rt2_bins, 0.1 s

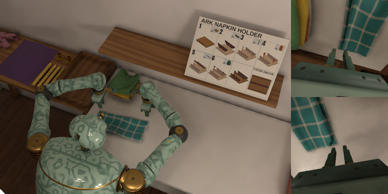R 622 -119 74, 2 0 -100, 100 8 2, 23. L 576 148 74, 1 0 -100, -100 -7 -1, 24. Base. Camera -445 -531 1648, 58 23 -78, 38 -93 1

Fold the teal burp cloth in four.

0 124 128 132 128 129 128 202 124 128 132 128 129 128 200 128 128 128
